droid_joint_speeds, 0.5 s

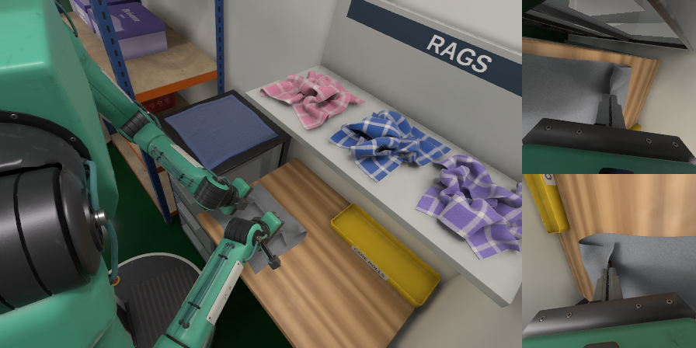R joints -6 20 -32 111 -8 -54 -59, 493 -130 836, 69 15 -71, -69 -14 -71, 2. L joints 20 15 -73 102 -21 -87 -6, 470 10 837, 69 12 -71, 70 14 70, 2. Torso joints 791. Base. Camera 188 -430 1575, 38 54 -76, 87 -48 9

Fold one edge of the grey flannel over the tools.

[-0.05, 0.01, 0.00, -0.01, -0.04, 0.06, 0.02, 0.98, -0.03, 0.00, -0.02, -0.02, -0.04, 0.02, 0.03, 0.98, 0.000, 0.000, 0.000, 0.000]
